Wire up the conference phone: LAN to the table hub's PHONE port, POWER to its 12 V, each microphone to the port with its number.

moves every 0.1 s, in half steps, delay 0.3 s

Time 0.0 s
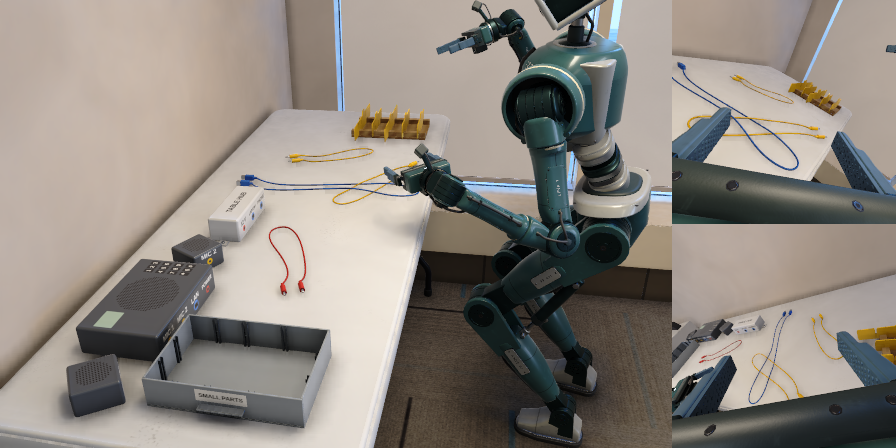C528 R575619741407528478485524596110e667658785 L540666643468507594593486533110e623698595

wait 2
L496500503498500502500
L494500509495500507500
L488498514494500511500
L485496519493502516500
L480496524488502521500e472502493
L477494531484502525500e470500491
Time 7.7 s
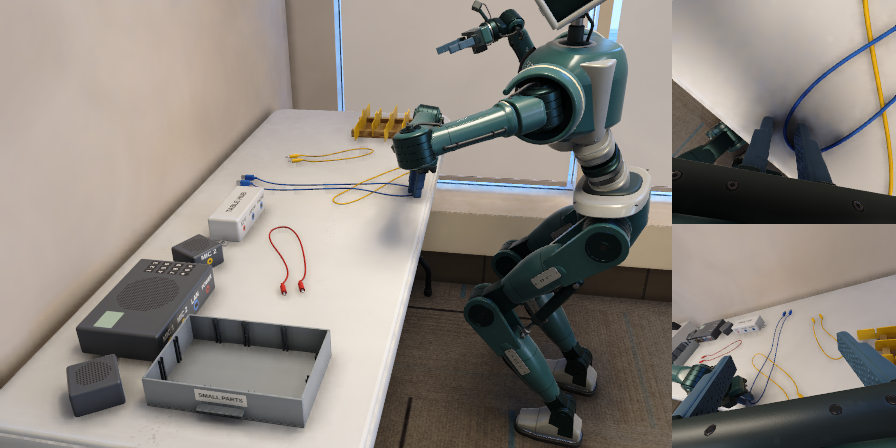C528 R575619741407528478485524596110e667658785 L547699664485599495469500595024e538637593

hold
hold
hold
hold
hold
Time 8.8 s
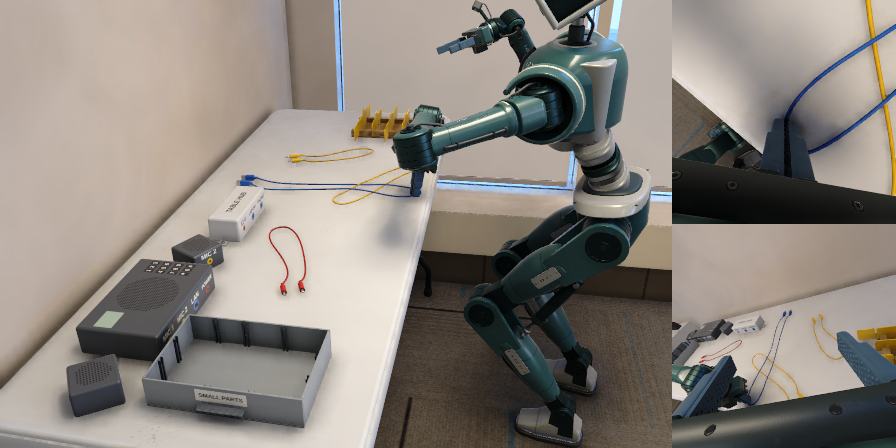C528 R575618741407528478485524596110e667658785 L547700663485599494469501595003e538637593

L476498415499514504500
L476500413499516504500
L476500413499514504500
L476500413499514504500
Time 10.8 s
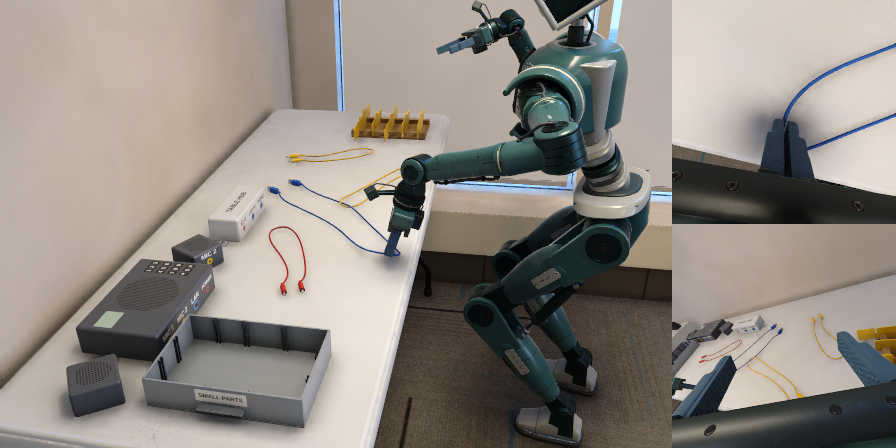C528 R575619741407528478485524596110e667658785 L522696577471596506520500598003e600618538

L500500500
hold
L498500500500502500500
hold
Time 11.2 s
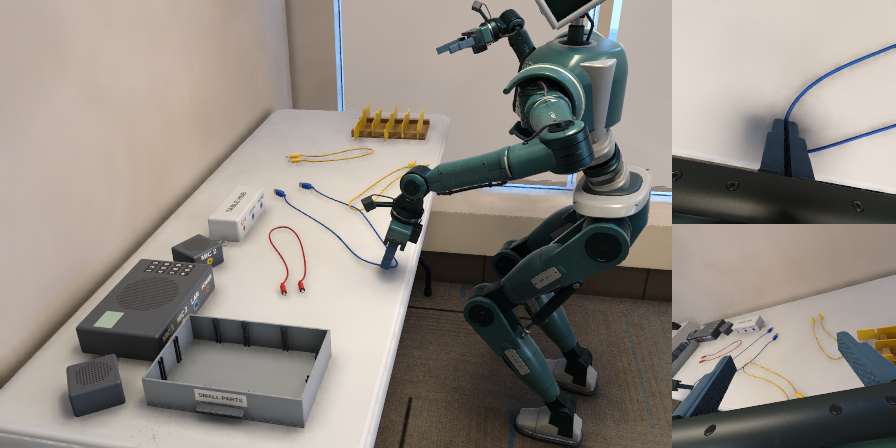C528 R575618741407528478485524596110e667658785 L520698568470595508524500597003e602618538

L500500500500500500521
hold
hold
hold
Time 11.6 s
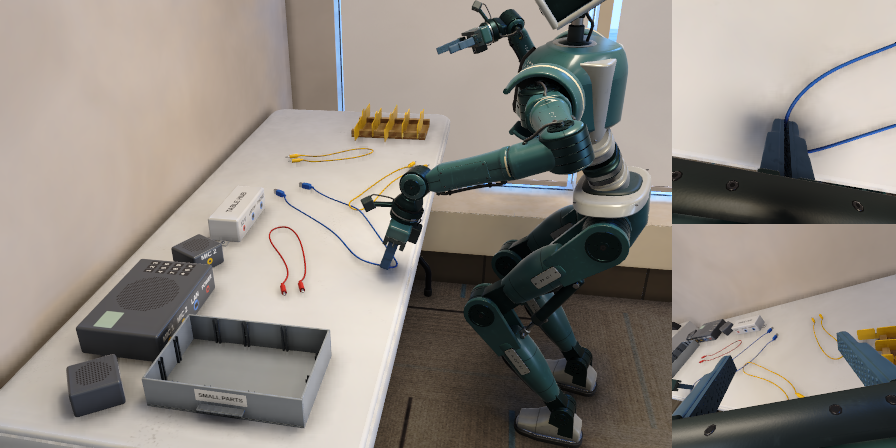C528 R575619741407528478485524596110e667658785 L520698568470595508525500597006e602618538

hold
hold
L500482500
L500448500
L502422502e524502498
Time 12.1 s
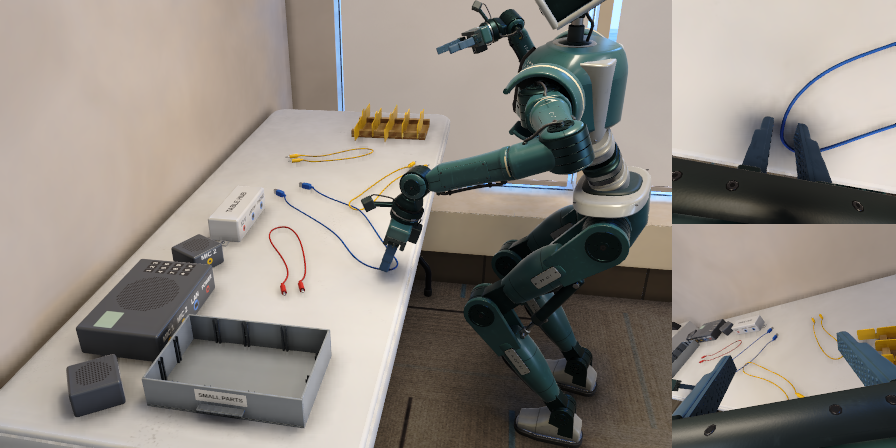C528 R575619741407528478485524596110e667658785 L520698568470595508525500597024e602618538

L502412500
L500406500
L500406500
L500428502
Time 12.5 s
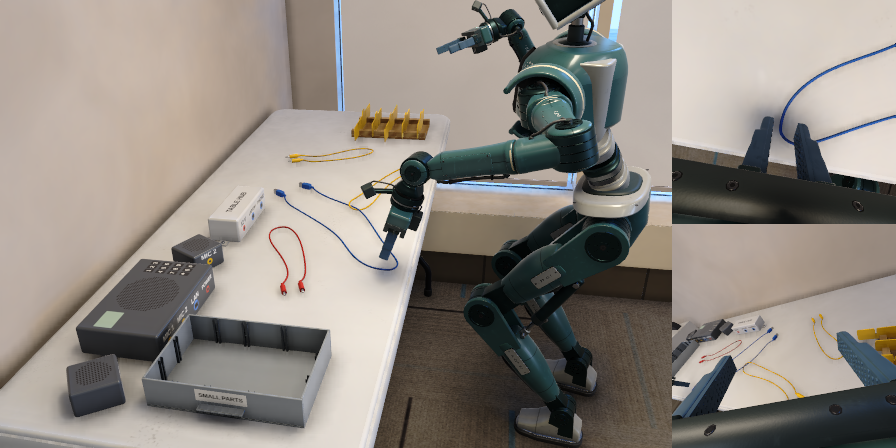C528 R575619741407528478485524596110e667658785 L520685569470595508525500597024e606618537

L500468500
L500494500
L500500500
hold
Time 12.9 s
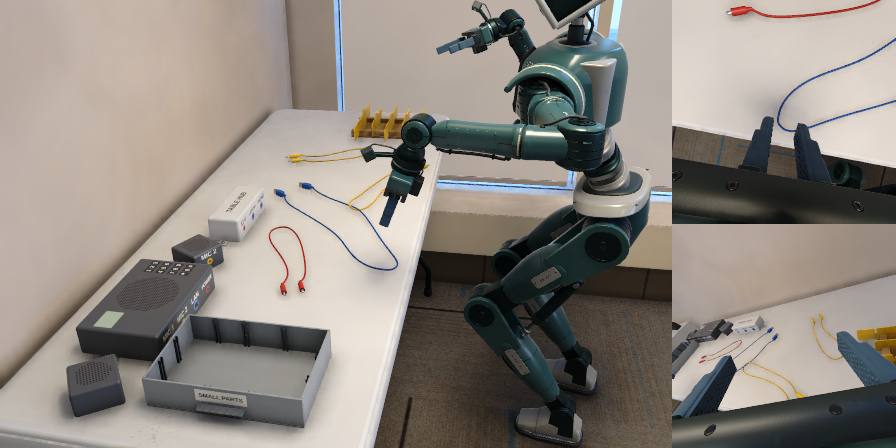C528 R575619741407528478485524596110e667658785 L520668568470595507524500597024e607617537

B501501503
B505504512
B510509525
B515514538
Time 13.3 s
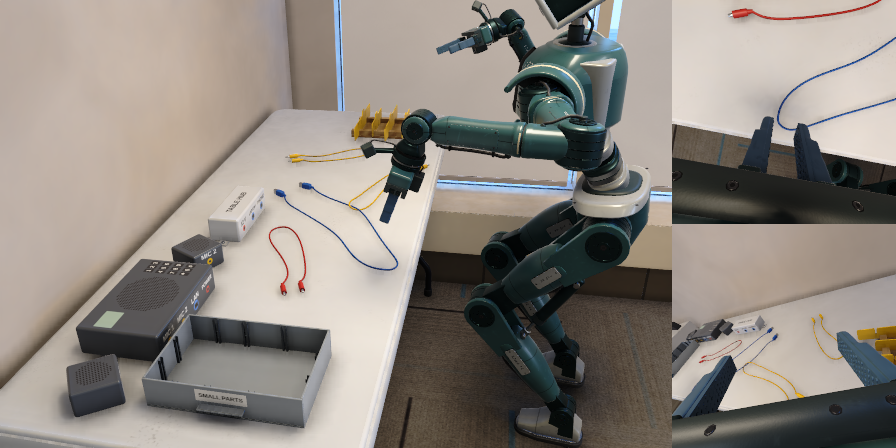C528 R575618741407528478485524596110e667658785 L520667568470595507524500597024e607617537

B520518549
B524521558
B526524565
B528527571
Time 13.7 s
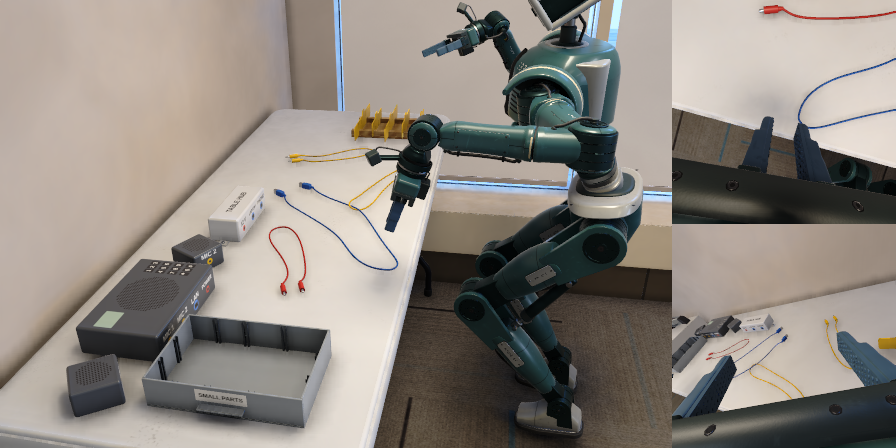C528 R558618730410528468474524594110e645658784 L523668552469595504513500599024e613617531

B529528574
B529528575
B528527572
B527526568
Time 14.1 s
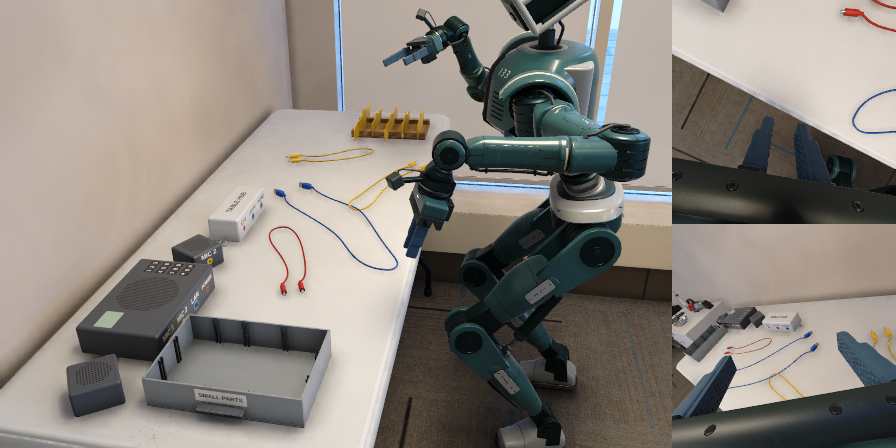C528 R529619704419528449455524586110e602658775 L532668523469595497492500600024e625617521

B524524562
B521520553
B517515543
B512511531
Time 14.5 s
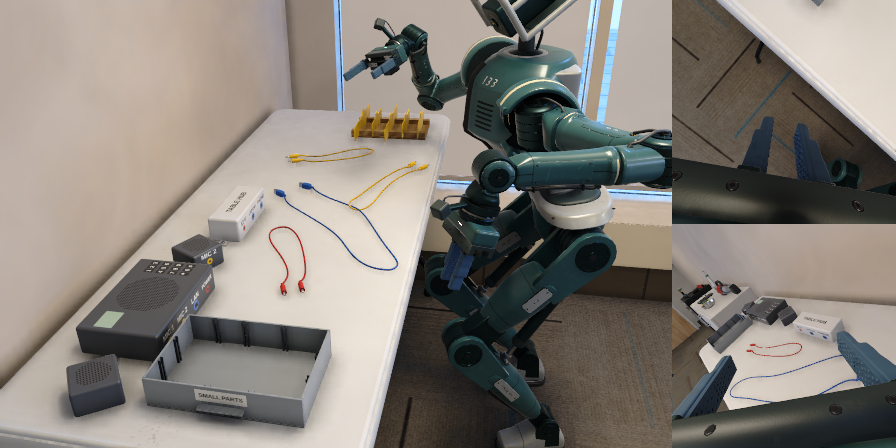C528 R507619673431529434438524575110e564658757 L547668496470595491472500596024e639617514

B507506518
hold
hold
hold
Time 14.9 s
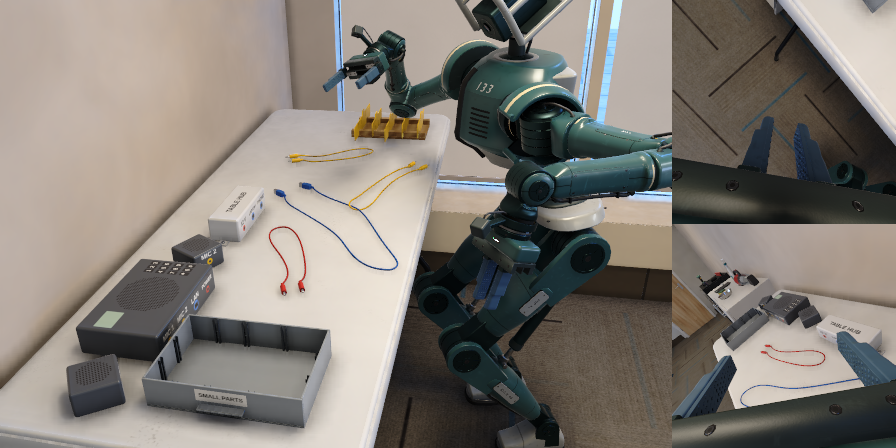C528 R499619657438529427431524568110e548658747 L557668485471595488462500593024e645617512

hold
hold
hold
R488520502508486497460
R474540505515472493460
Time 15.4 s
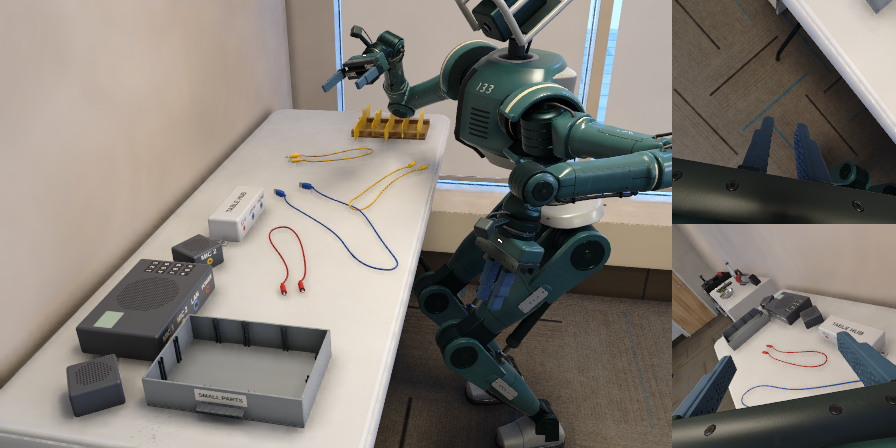C528 R499618656438528427431524568110e547658746 L557668485471595488462500592024e646617512

R469546508517468491460
R471544507517468491460
R473546507517468493460
R471546509519468494460
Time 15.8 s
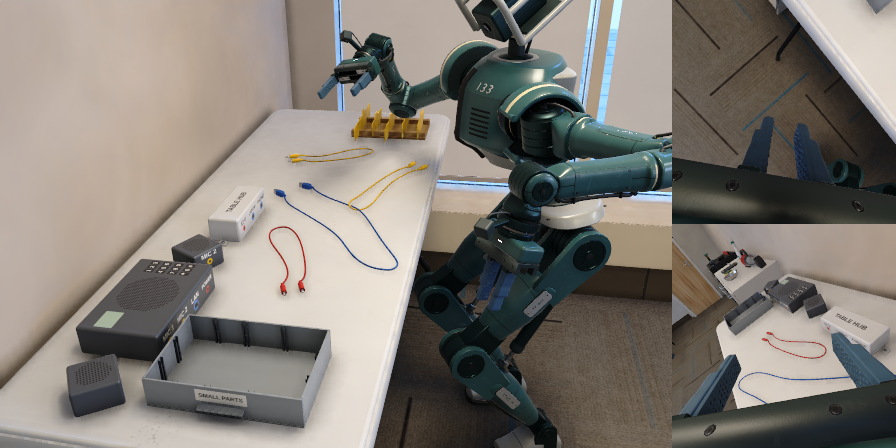C528 R494625657452537421421522558090e548658747 L557668485471595488462500592024e646617512

R472544511520468496460
R472544511520468496467
R472546511520468498500
R470546512520468498500
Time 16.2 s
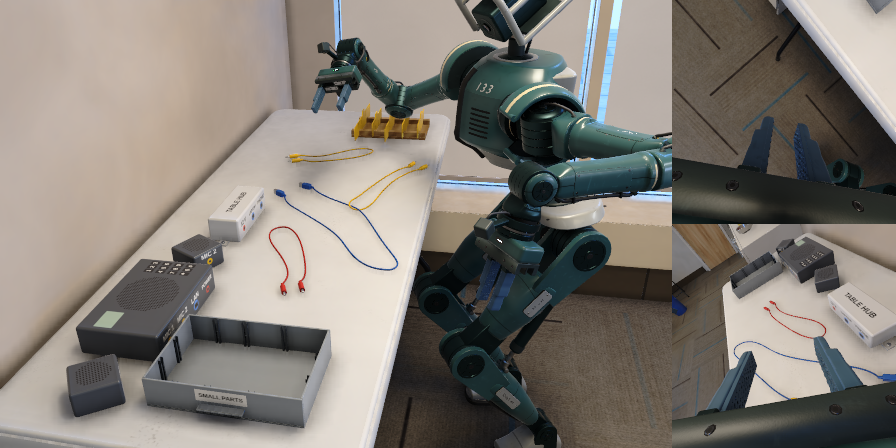C528 R489634659471549418411519542059e544658745 L557668485471595488462500592024e646617512

R470546512520468500500
R470546512520470500500
R470546514521470502500
R468544514519470503500
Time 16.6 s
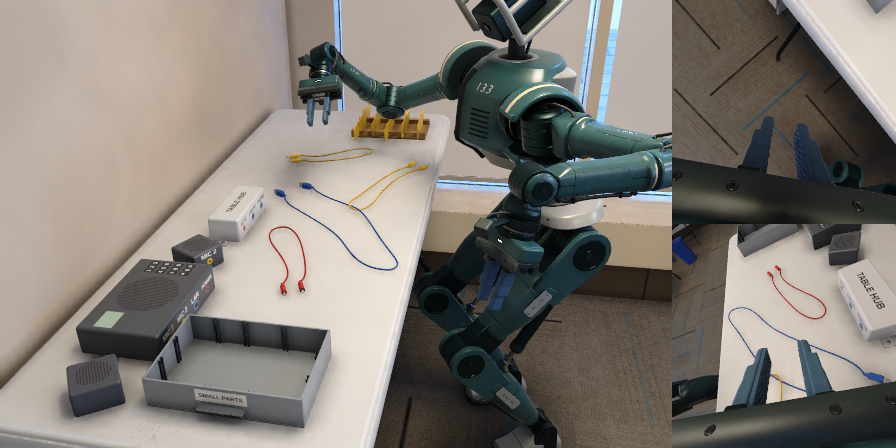C528 R481645662495563422403515519030e535655738 L557668485471595488462500592024e646617512

R466544514519470505500
R466546514521468506500e466470472
R466544514520468507500e469464475
R466544516520470507500e471462475
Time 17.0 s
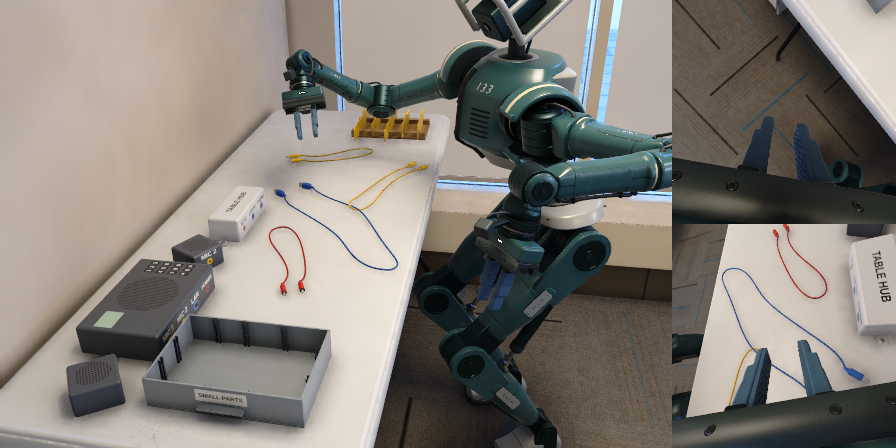C528 R474655665510574433401512498030e527652730 L557668485471595488462500592024e646617512

R466544516520470509500e473462473
R464544517518470511500e474464470
R462546517516470511500e475472464
R461546517517470513500
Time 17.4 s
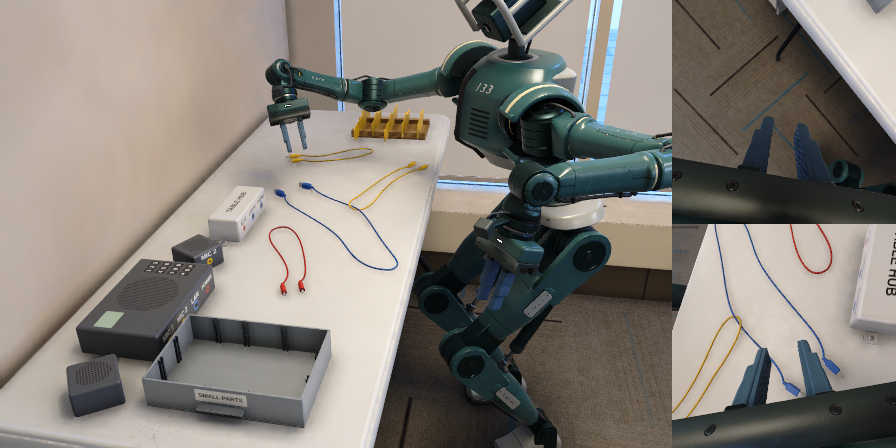C528 R466665669521583449403509476030e521644724 L557668485471595488462500592024e646617512

R460544516517468513500
R460544516517468515500
R460546516515470516500
R460546516515470516500
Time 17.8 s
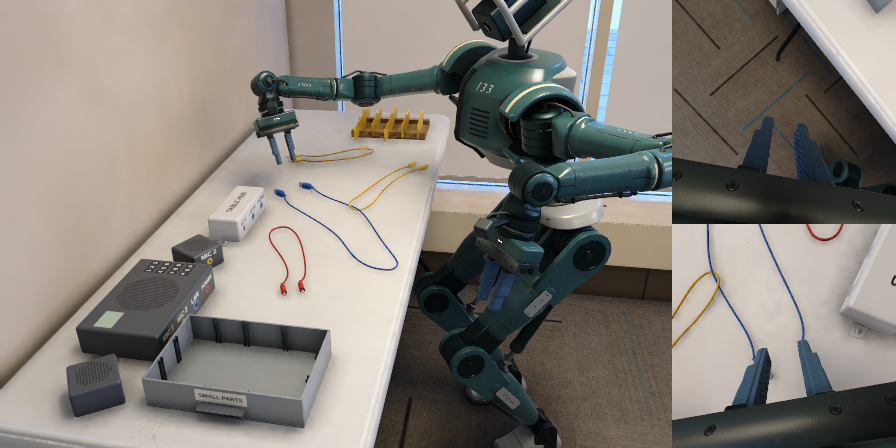C528 R459674672523590463410505458030e516639718 L557668485471595488462500592024e646616512

R460544516513470518500
R466540512512472518500
R479524508508482511500
R492508501
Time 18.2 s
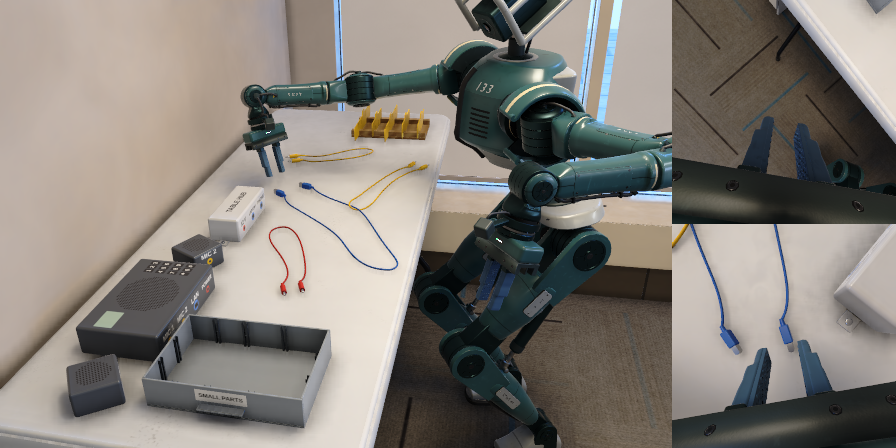C528 R449685676518596480423501436030e512636704 L557668485471595488462500592024e646616512

hold
hold
R508522501500502500495
R514544501500504500500
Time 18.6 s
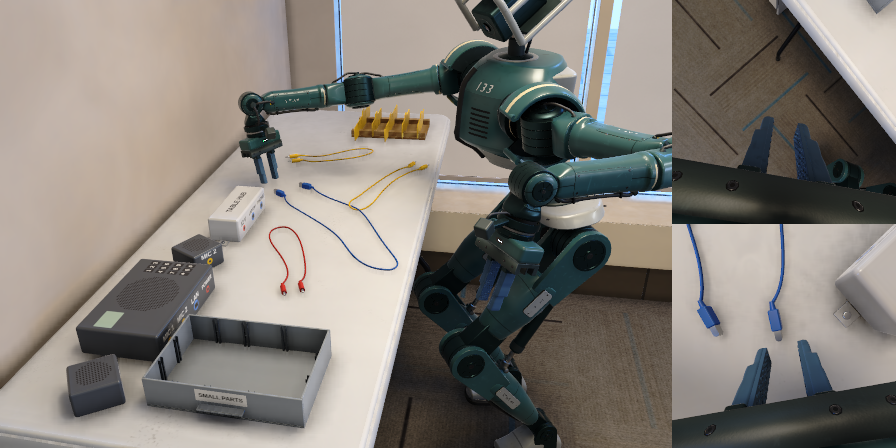C528 R446688677515598485429500430030e511635701 L557668485471595488462500592024e646616512

R513548502
R508540499
R504532497
R502526500
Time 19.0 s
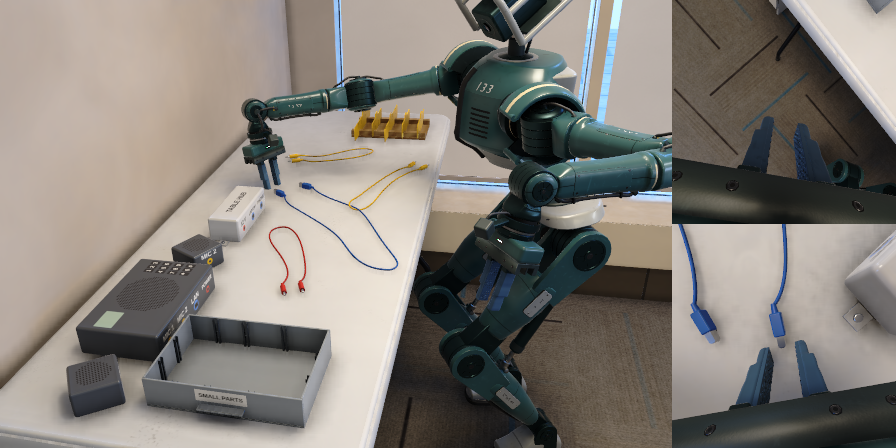C528 R448695677515598485427500431025e513640704 L557668485471595488462500592024e646616512

R502528500
hold
hold
R502518502
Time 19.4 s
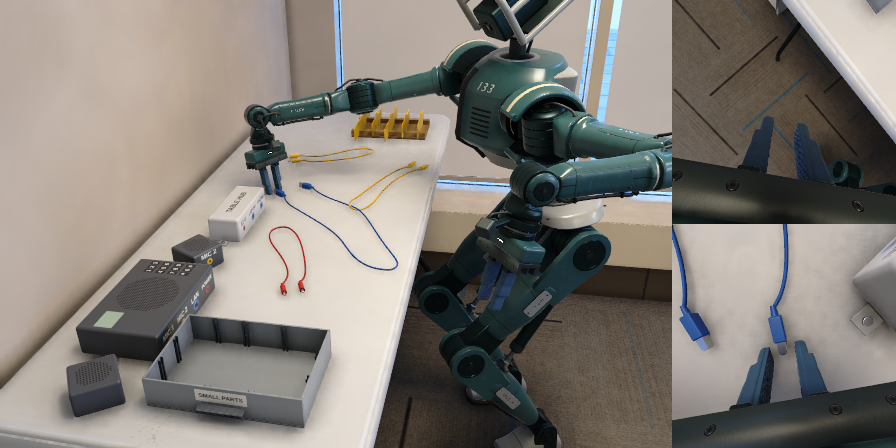C528 R448697677513598485427499431024e513641705 L558668485471595488462500592024e646616512

R502508500502502498476
R502506500
hold
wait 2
R503506504500500498500
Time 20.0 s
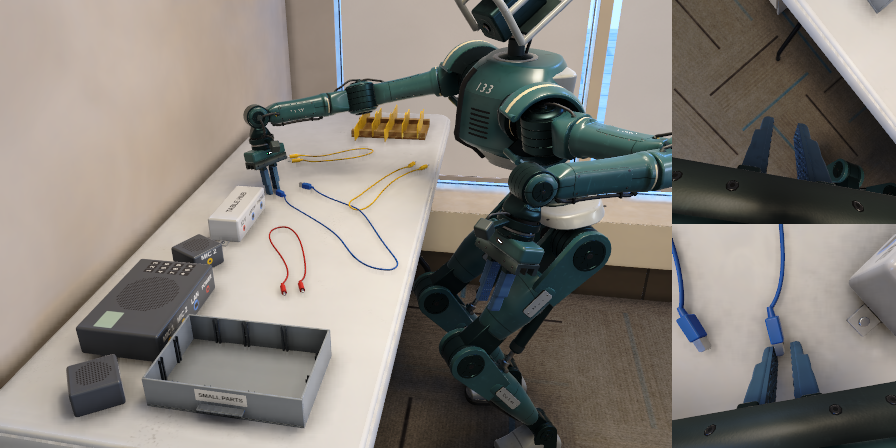C528 R448697676513598485427499432008e513641705 L557668485471595488462500592024e646617512

R502500502 L495500507500502500504
R502468500496498503500 L477498541505508503500
R503434493492498510500 L457494577508516509500
R506426487485496517500 L448492595510518510500
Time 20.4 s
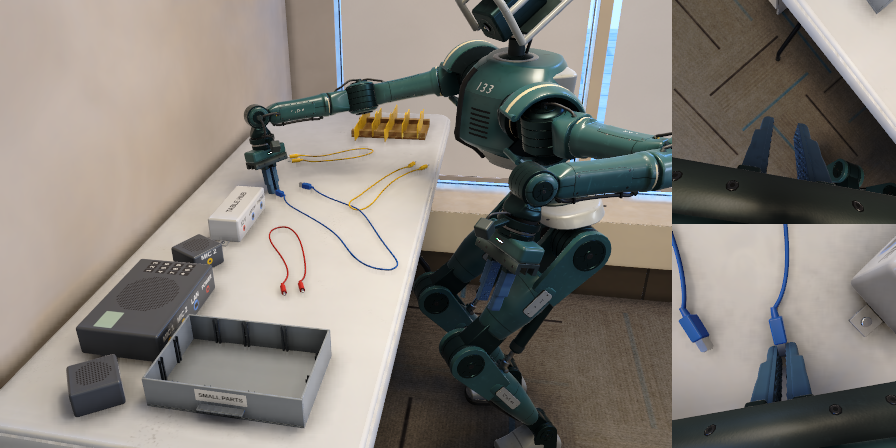C528 R448697677514598484427499432007e513641706 L557668485471595488462500593024e646617512

R510440478477494520500 L447494597512518508500e474512482
R517452472474492523500 L446494595512520508500e466512480
R523460469472492525500 L448492595512520508500e463512478
R526466465472494524500 L449494597512518508500
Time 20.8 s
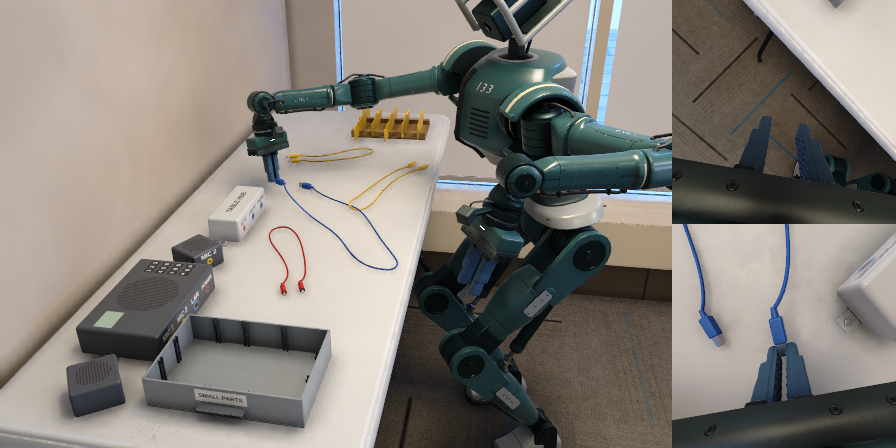C528 R449686675507598479429490431007e515640714 L549666499466594496471494596028e643617510

R532470462472494524500 L448494595512518508500
R535472459472492524500 L448494595514518508500
R535472459472492524500 L450492595513518506500
R535472459471492522500 L449492597513518506500
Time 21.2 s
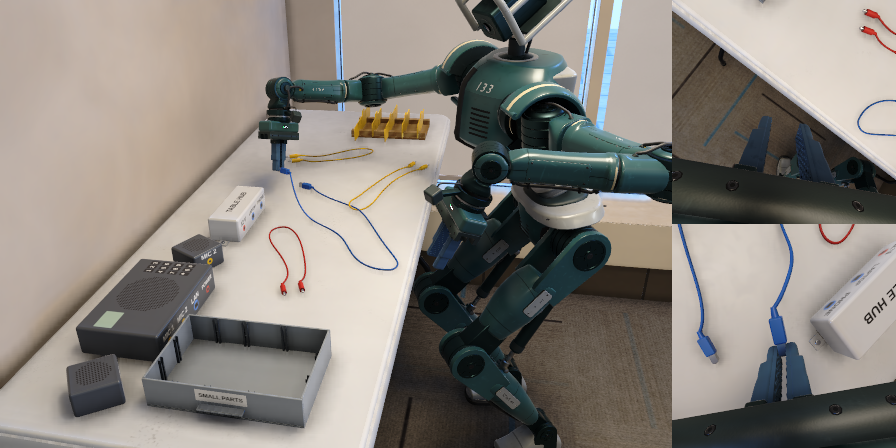C528 R454677669491591460437464432007e522643728 L538665520461591509486484598028e634619505

R535472461471492522500e536528528 L449492597513518506500
R535472461471492522500 L451492597513518506500
R534474463473494521500 L450492595515518505500
R520482478484496513500 L450492595515516503500
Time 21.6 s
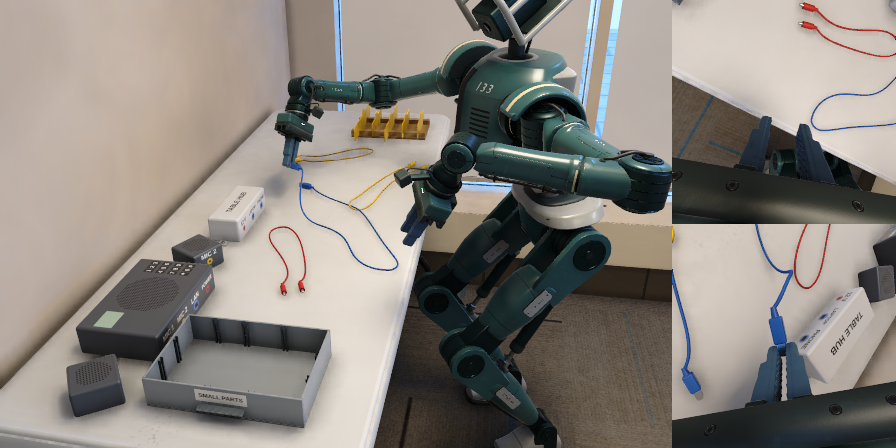C528 R462670659478578441449439439007e531648737 L527663542459588523500474597028e619621500

L451492597515516503500
L450492595513518504500e405508512
L450492595513518504500e408506517
L450490595514516501500
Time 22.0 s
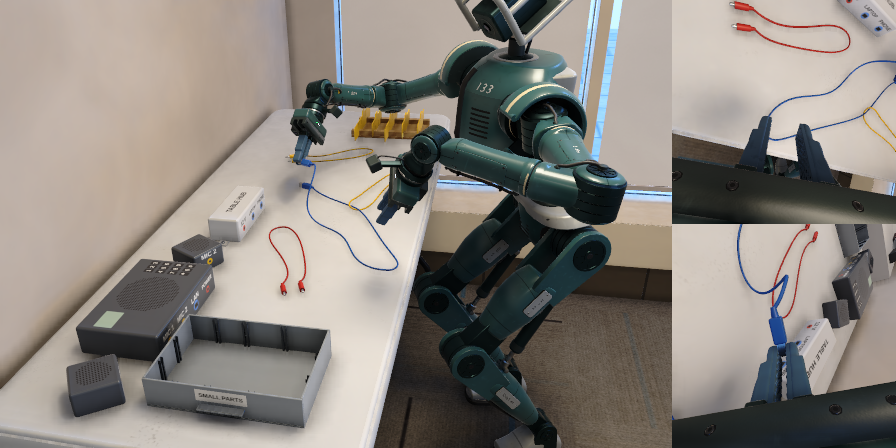C528 R469665652471563428462423449007e537653741 L516662563460584538514464592028e599624499

L452492594514516501500
L452492594514516501500
L452490594514516501500
L453490596514516499500
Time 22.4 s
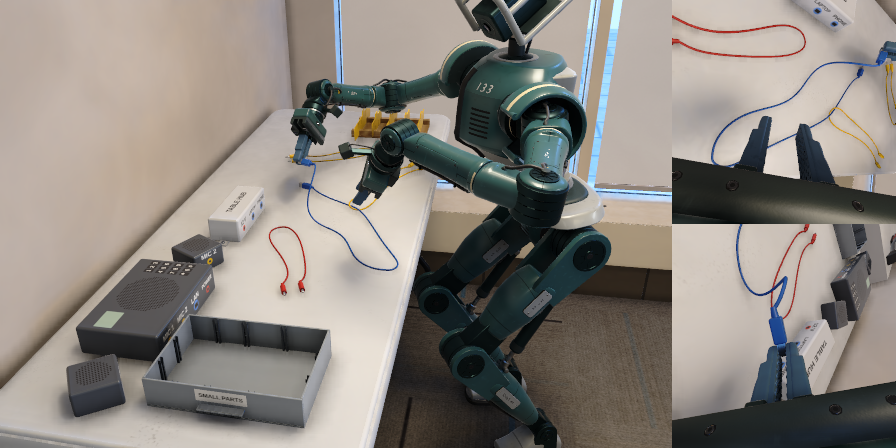C528 R469665652471563428462423449007e537653741 L504660587466578553527454585028e572627505

R500500500498500500500 L453492596514516499500e420510560
L454492592514516499500e428510562
L454490592514516497500e433514567
L454490592514514497500e437518575
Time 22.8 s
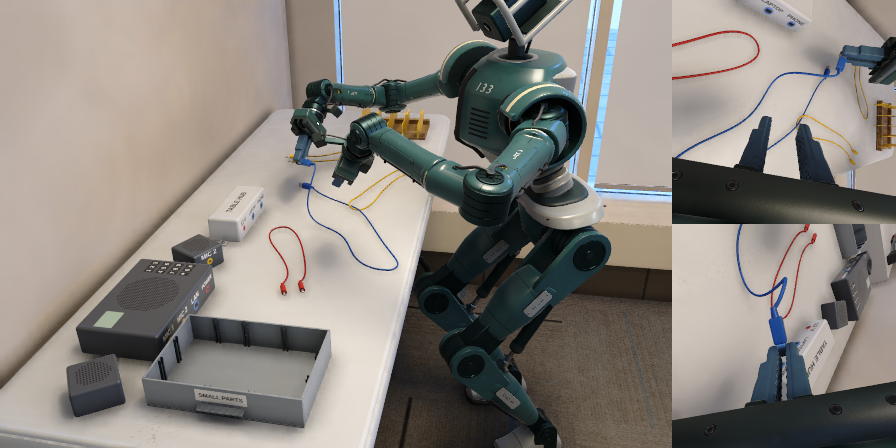C528 R469665652471563428462423449007e537653741 L493658609474572565537446575028e553630517

L455492588514514497500e445518575
L473494552e468506547
L491498516
L500500498502500502500
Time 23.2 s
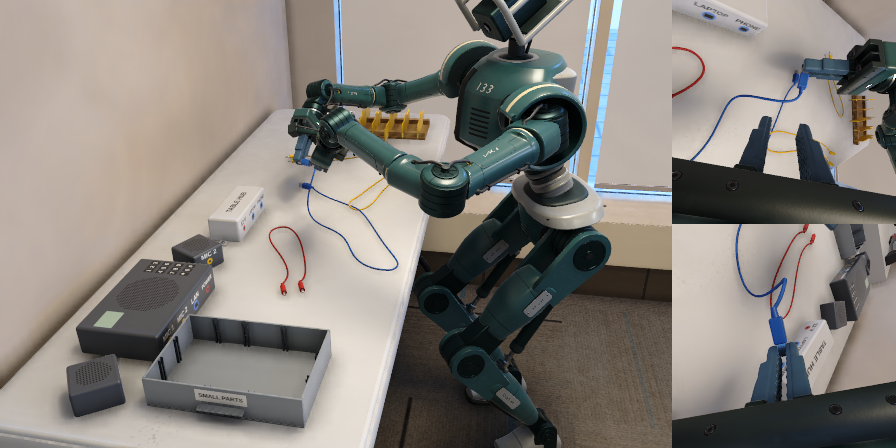C528 R469665652471562427462423449007e537653741 L485656627482566573544439566028e542633529

hold
L500500498500500500500
hold
L498502502500500500496
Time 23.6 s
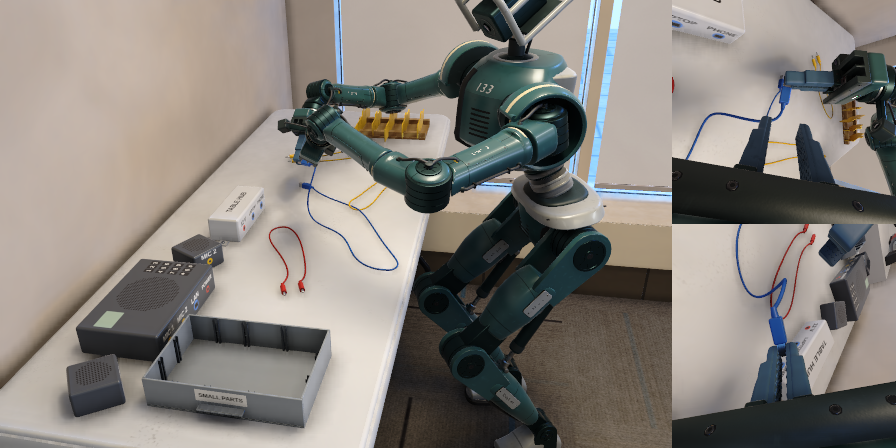C528 R469665652471562427462423449007e537653741 L481655634485563576546436561028e538634536

L489512518
L478522535498498498500
R500500500 L473526544
L475524541
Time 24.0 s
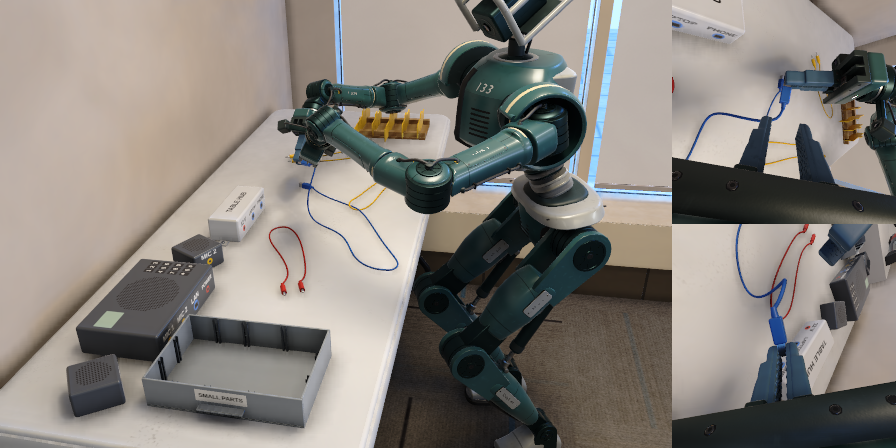C528 R469665652471562427462423449007e537653741 L481656634485563577546436561024e537634537

L484526535
L491526530500498500500
L495524527
L498520523
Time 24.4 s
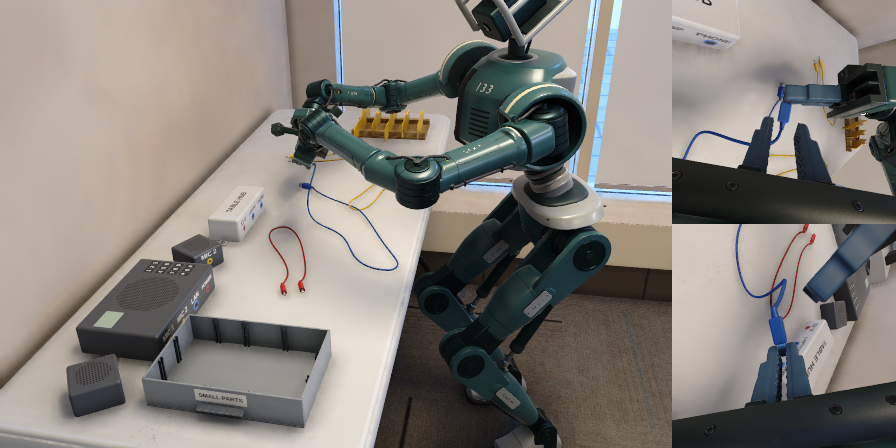C528 R469665652471562427462423449007e537653741 L476661642485564576545436562024e533635544

L501514514
hold
hold
hold
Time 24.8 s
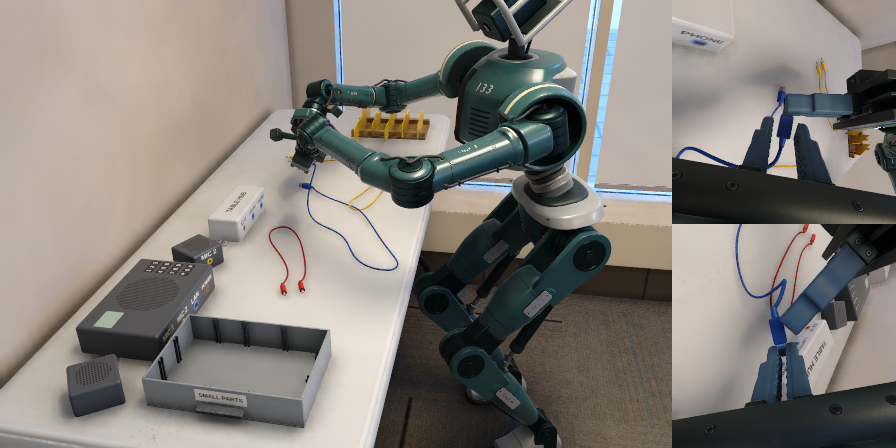C528 R469665652471562427462423449007e537653741 L475666649485564576545436563024e532638550

L498500502500498500500
L499502504498496498500
L501502504
L500500502
hold
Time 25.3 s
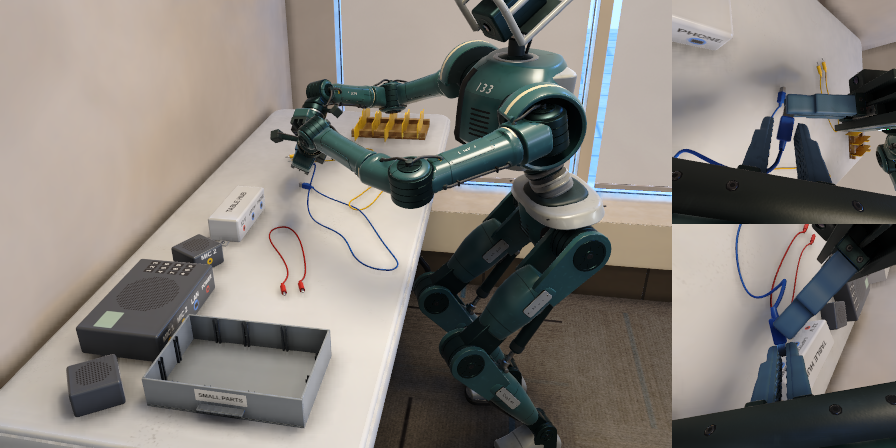C528 R469665652471562427462423449007e537653741 L475667649484564576544436563024e532638550

L500500500500500500476
hold
hold
hold
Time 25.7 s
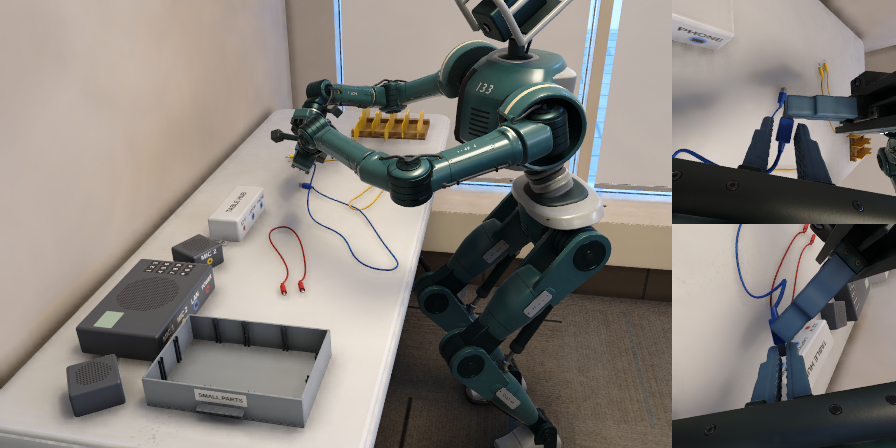C528 R469665652471562427462423449007e537653741 L475667650484565575543437564020e531637550

R500500500500500500519
hold
hold
hold
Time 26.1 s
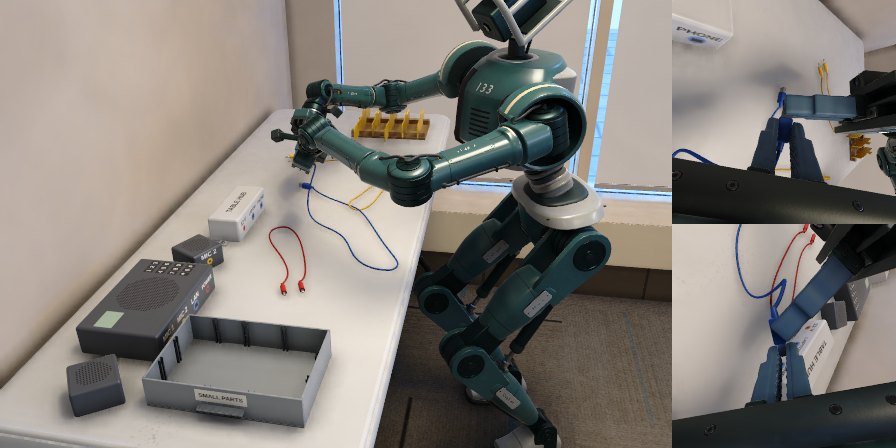C528 R469665652471562427462423449009e537653741 L475667650484564575543437564014e531637550

R502498502
R506490513
R509478527
R514466540
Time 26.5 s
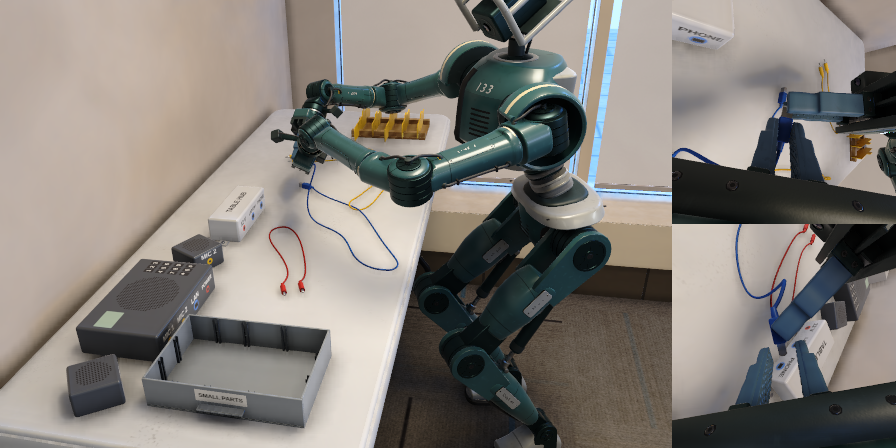C528 R469665652471562427462423449026e537653741 L475667650484565575543437564014e531637550

R519456549 L498502500
R523448561 L487516494489494506500
R524444565 L476532490480486514500
R516462542 L472536489475482517500
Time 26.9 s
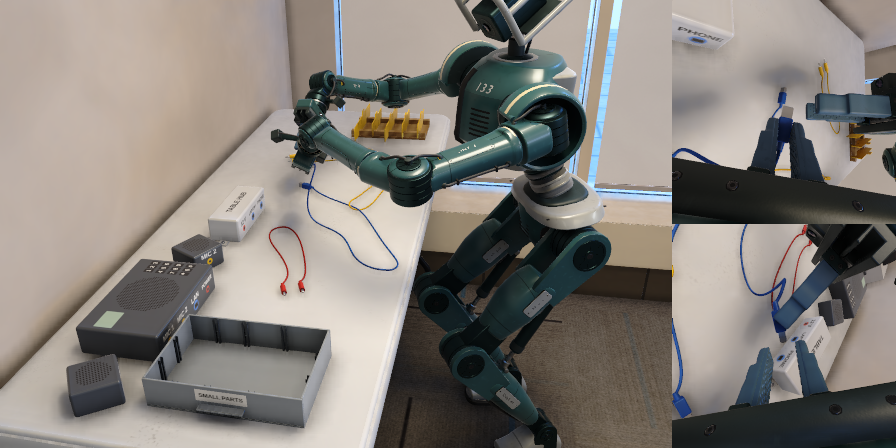C528 R472658660471562427462423449026e542649747 L475667650484565575543437564014e531637551

L471538487474482515500
L471538485474482513500
R500500500 L472538483472482513500
L475536484472484513500
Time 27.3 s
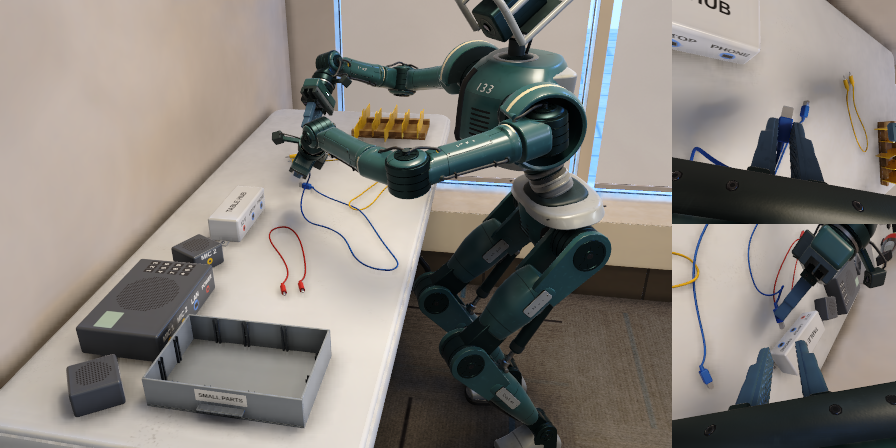C528 R476650670471562427462423449026e547644753 L470673648470573562542451577014e530634552

R500500500 L475534486472484513500
L479532488472482511500
L481528487471482509500
L485526486471484509500
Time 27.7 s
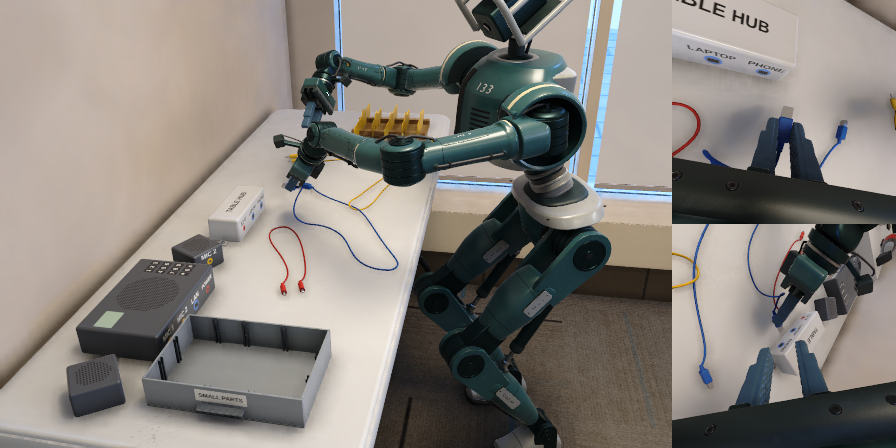C528 R476650670471562427462423449026e547644753 L464682644456579542535473589014e528630557

L488524488473484509500
L493514493485490505500
hold
hold
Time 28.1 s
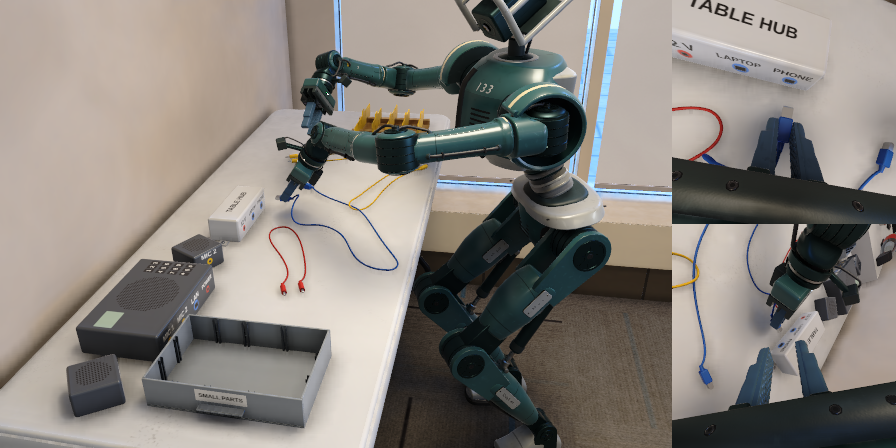C528 R476650669471562427462423449026e547644753 L460688641445582518525496597014e526628566

L500500502500500500500
hold
L498502500
L487510505500502500500
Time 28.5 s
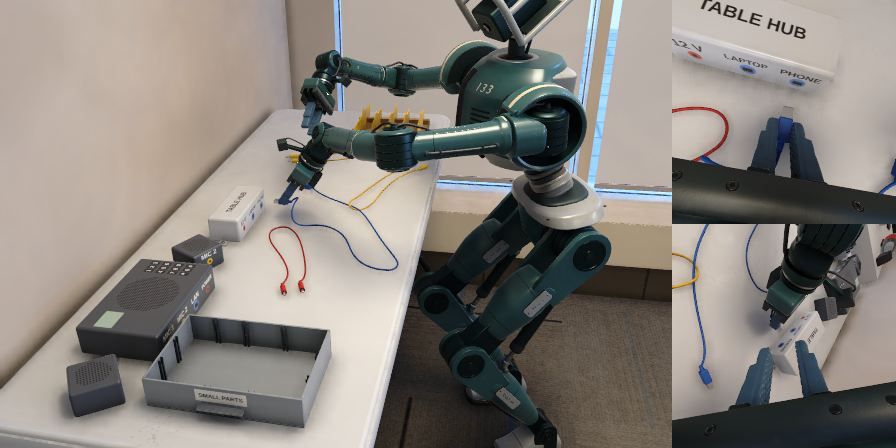C528 R476650669471562427462423449026e547644753 L459689641444582512522500598014e526628570

L476520513500504500500
L470524516500504500500
L472522513500504500500
L483512507
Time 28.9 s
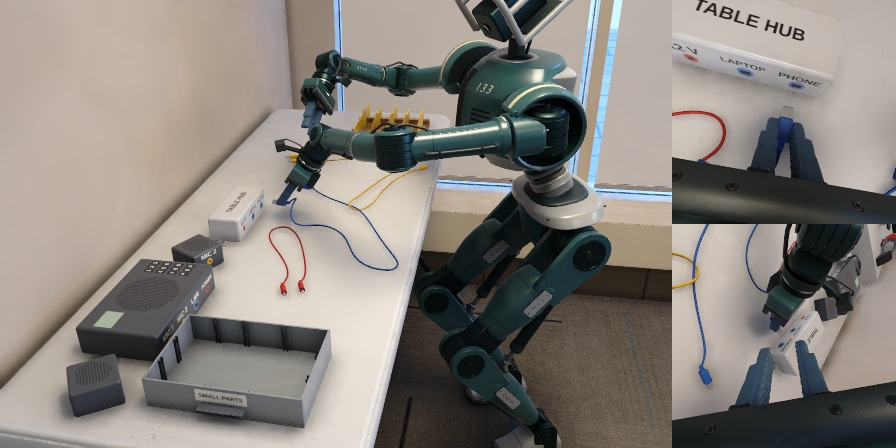C528 R476650669471562427462423449026e547644753 L456691642444582513523500597014e526629573

L494504503
hold
hold
L492500501
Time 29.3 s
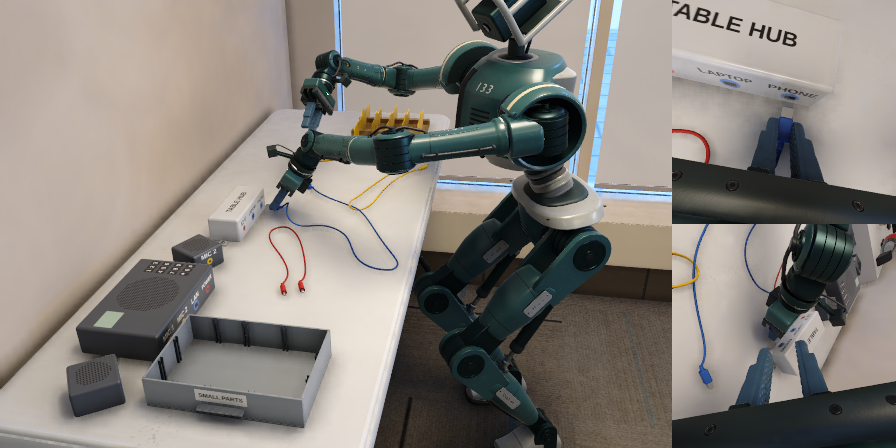C528 R476650669471562427462423449026e547644753 L452694644444582514525500597014e526632577

L486498503
L485498505
L484500503500500502500
L490500502
hold
